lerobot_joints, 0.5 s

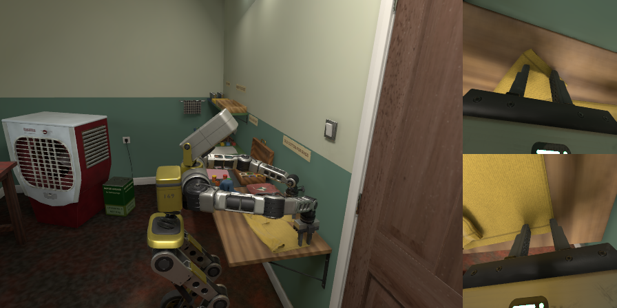R joints 92 28 -111 67 -80 73 -61, 552 -196 765, 0 0 -100, 99 14 0, 35. L joints 86 4 -102 43 -87 75 -135, 596 59 766, 8 0 -100, 9 -100 0, 37. Torso joints 301. Base. Camera -30 -1246 1570, 19 93 -31, 98 -19 3
{"right_j1.pos": 92.3, "right_j2.pos": 28.1, "right_j3.pos": -111.2, "right_j4.pos": 67.1, "right_j5.pos": -79.8, "right_j6.pos": 72.5, "right_j7.pos": -60.8, "right_grip.pos": 32, "left_j1.pos": 85.9, "left_j2.pos": 3.8, "left_j3.pos": -102.0, "left_j4.pos": 43.3, "left_j5.pos": -87.0, "left_j6.pos": 75.0, "left_j7.pos": -135.0, "left_grip.pos": 34, "t1.pos": 300.6, "forward.pos": 0.0, "left.pos": 0.0, "turn_left.pos": 0.0}

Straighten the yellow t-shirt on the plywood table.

{"right_j1.pos": 91.0, "right_j2.pos": 27.5, "right_j3.pos": -111.4, "right_j4.pos": 65.8, "right_j5.pos": -80.1, "right_j6.pos": 71.6, "right_j7.pos": -61.4, "right_grip.pos": 32, "left_j1.pos": 84.9, "left_j2.pos": 2.9, "left_j3.pos": -102.2, "left_j4.pos": 41.4, "left_j5.pos": -87.2, "left_j6.pos": 74.4, "left_j7.pos": -135.8, "left_grip.pos": 30, "t1.pos": 300.1, "forward.pos": -0.1, "left.pos": 0.0, "turn_left.pos": 0.0}
